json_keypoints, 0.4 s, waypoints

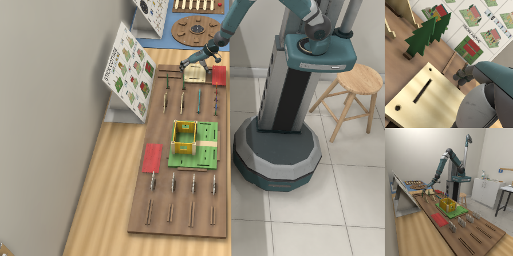R 65 -543 41, 0 -3 -100, -1 -100 3, 96, tips 15 -26 116, 21 118 117, 5 118 118. Base. Camera 1470 -483 1258, -65 -3 -76, -6 100 1
{"arm": {"points": [65.4, -539.0, 160.9, 65.7, -484.8, 39.1, 64.2, -600.8, 42.8], "thumb": [15.0, -25.5, 115.7], "index": [21.1, 117.6, 116.6], "middle": [4.5, 118.4, 117.8]}, "base": [0.0, 0.0, 0.000]}

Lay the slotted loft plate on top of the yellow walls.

{"arm": {"points": [64.8, -538.6, 152.6, 65.2, -484.8, 30.6, 63.8, -600.7, 34.6], "thumb": [15.2, -24.0, 116.2], "index": [21.2, 116.9, 117.0], "middle": [4.5, 117.8, 118.2]}, "base": [-0.1, 0.0, 0.000]}
